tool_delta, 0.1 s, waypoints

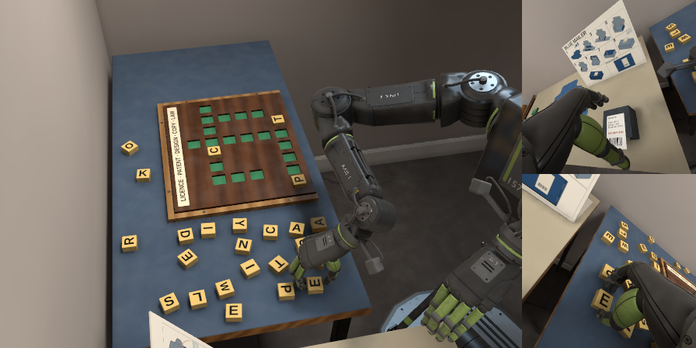R 122 987 653, 0 100 0, -100 0 -7, 38, tips 15 21 124, 24 74 126, 7 73 125, -10 40 66, -21 39 59. L 330 794 475, -1 100 0, 85 1 53, 96, tips 15 12 123, 21 -106 124, 4 -106 125, -13 -107 122, -28 -104 102. Base. Camera 1016, 0 71 70, 100 0 0

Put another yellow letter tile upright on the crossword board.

R500500507500500499489t500504500i500494500m500495500r500500499l499500500 L501500500499500500500
